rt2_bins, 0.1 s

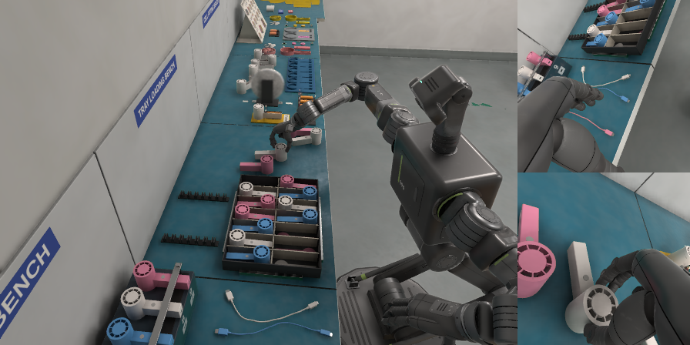R 416 -464 848, 0 0 -100, 74 -67 0, 43, tips 16 17 124, 24 75 125, 6 74 125, -10 40 64, -21 39 57. L 276 439 1031, 0 0 -100, -62 78 0, 96, tips 15 12 123, 21 -106 124, 4 -106 125, -13 -107 122, -28 -104 102. Base. Camera 633 759 1736, -8 -77 -64, -100 10 0

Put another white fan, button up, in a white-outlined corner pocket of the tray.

0 129 129 143 128 128 128 181 128 128 128 128 127 128 128 127 128 128 128 127 128 128 128 128 128 128 128 128 128 0 128 128 128 128 128 128 128 128 128 128 128 128 128 128 128 128 128 128
